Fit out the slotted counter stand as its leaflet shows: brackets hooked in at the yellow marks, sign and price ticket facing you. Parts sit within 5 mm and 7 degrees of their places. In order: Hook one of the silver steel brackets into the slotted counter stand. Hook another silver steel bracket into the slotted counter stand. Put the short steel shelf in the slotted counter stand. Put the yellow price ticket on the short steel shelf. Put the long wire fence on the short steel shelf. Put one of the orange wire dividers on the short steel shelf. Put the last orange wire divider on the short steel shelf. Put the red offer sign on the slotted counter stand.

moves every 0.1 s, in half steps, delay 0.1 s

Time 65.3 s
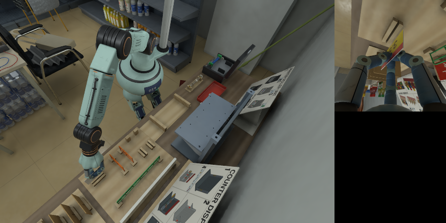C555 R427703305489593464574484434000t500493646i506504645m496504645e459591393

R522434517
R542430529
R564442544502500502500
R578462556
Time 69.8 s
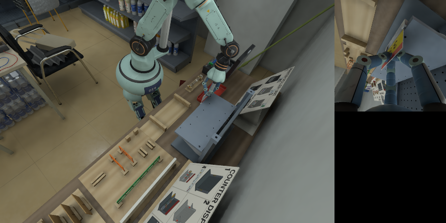C555 R566672405478594473572497431000t500493646i506504645m496504645e516560447

R502508498
R504506498
R504508498
R502512500
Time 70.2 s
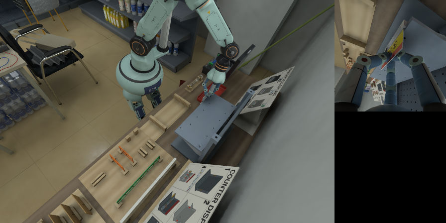C555 R566674404478594473572497431000t500493646i506504645m496504645e517561446

R500514500502500502500
R500516500
R502516498504500503500
R502514498505500505500
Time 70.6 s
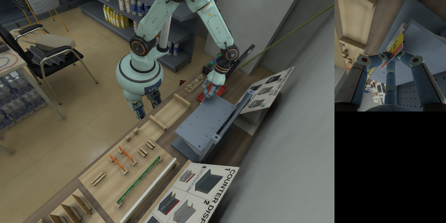C555 R566677404477594474572499431000t500493646i506504645m496504645e520562445

R502508498503500506500
hold
hold
Rt500520488i478487482m523485481
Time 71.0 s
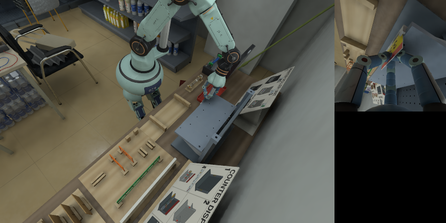C555 R566678404474593476572502430000t500493646i506504645m496504646e521564444

Rt500507497i492495495m509494495
Rt500499500i501500500m499500500
Rt500497500i502501500m498501500
Rt500496499i504502499m496502499
Rt500490499i507504500m491504500
Ri507504501m491504501
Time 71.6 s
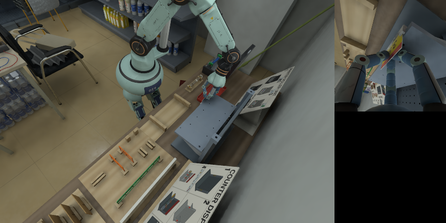C555 R567678404474594476572502430006t500488646i509506645m493506645e521564444

Rt500494501m493503501
Rt500499501
Ri502501501m498500500
Ri503501501
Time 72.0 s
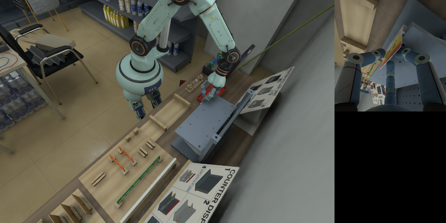C555 R566678404474594476572502430020t500481647i515509646m484509646e521564444

hold
Ri503501502
R500496502t500494500i509505502m495503500
R505478505t500491500i513507501m492505500
R504458503500498500500i513507501
R490444485500492500500i505503500
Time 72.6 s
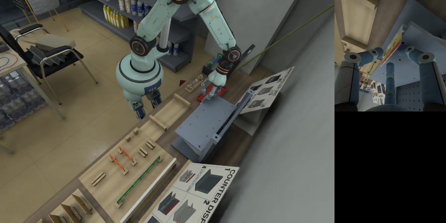C555 R567673405474594476572502431039t500473647i526515647m478513646e519562445

R469442464500486500500i499500500
R448464442498482502500
R434488426498478502500
R429500418499476504500i499499499
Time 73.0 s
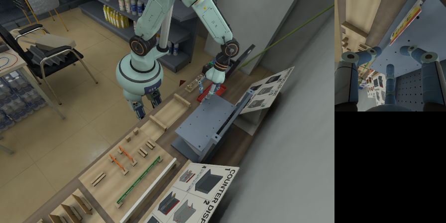C555 R557666393477593472581502441041t500472647i525515647m476514647e509557446

R429502420501476508500
R431502420503476510500
R431502420506476511500
R429502418506476511500
